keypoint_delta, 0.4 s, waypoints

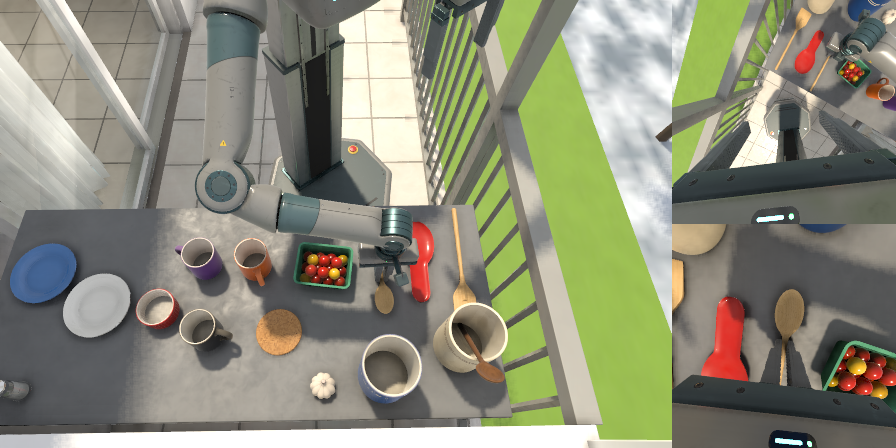R 117 1013 366, 0 100 -2, -100 0 -6, 9. L 227 569 648, 0 100 0, -79 0 -61, 128. Camera 1867, 0 89 45, 100 0 0

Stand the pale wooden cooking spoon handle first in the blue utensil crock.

R501349498492498478511498478 L500500500500500500500500500
